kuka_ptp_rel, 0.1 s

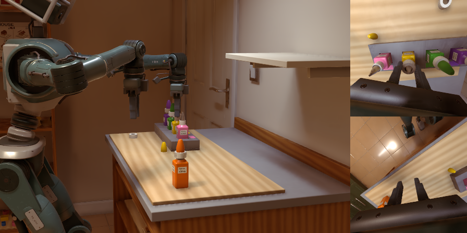R joints 90 65 -76 122 -83 101 -110, 371 -264 1050, 0 1 -100, 21 98 1, 31. L joints 87 17 -83 71 -94 94 -136, 545 67 994, 0 -1 -100, 18 98 -1, 32. Torso joints 416. Base. Camera 358 -1782 1320, 9 98 -18, 100 -10 0

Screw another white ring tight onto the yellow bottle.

L: PTP_REL {A1 0.15, A2 -0.12, A3 -0.27, A4 -0.09, A5 0.09, A6 -0.07, A7 -9.13}
L: GRIP(26.6)
